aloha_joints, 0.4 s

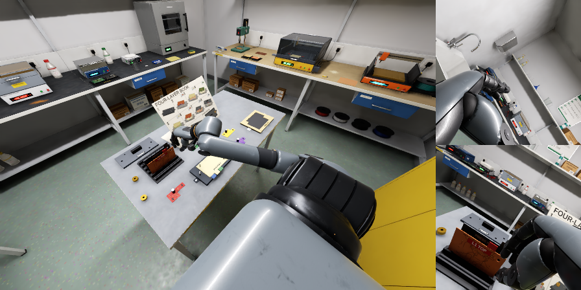R joints -2 52 -15 127 31 -49 34, 548 -236 175, 24 21 -95, 94 17 28, 15, tips 16 31 124, 25 62 124, 6 62 124, -13 40 66. L joints -28 12 70 122 -70 54 -142, 297 521 451, 84 -53 15, -54 -84 1, 96, tips 17 13 122, 29 -106 123, 6 -107 125, -18 -107 121. Torso joints 759. Base. Head -44 47. Camera 107 -56 663, 49 -47 -73, -69 -72 0
[-0.487, 0.206, 1.224, 2.132, -1.219, 0.949, -2.473, 1.00, 0.017, 0.013, 0.122, 0.029, -0.106, 0.123, 0.006, -0.107, 0.125, -0.018, -0.107, 0.121, -0.036, 0.907, -0.264, 2.211, 0.539, -0.856, 0.597, 0.15, 0.016, 0.031, 0.124, 0.025, 0.062, 0.124, 0.006, 0.062, 0.124, -0.013, 0.040, 0.066, 0.759, 0.000, 0.000, 0.000, -0.768, 0.823]

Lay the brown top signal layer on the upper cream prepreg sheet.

[-0.487, 0.205, 1.225, 2.131, -1.217, 0.951, -2.475, 1.00, 0.017, 0.013, 0.122, 0.029, -0.106, 0.124, 0.006, -0.107, 0.125, -0.018, -0.107, 0.121, 0.576, 0.795, -0.570, 1.809, 0.723, -1.325, 0.637, 0.16, 0.016, 0.031, 0.124, 0.025, 0.062, 0.124, 0.006, 0.062, 0.124, -0.013, 0.040, 0.066, 0.759, 0.000, 0.000, 0.000, -0.768, 0.823]
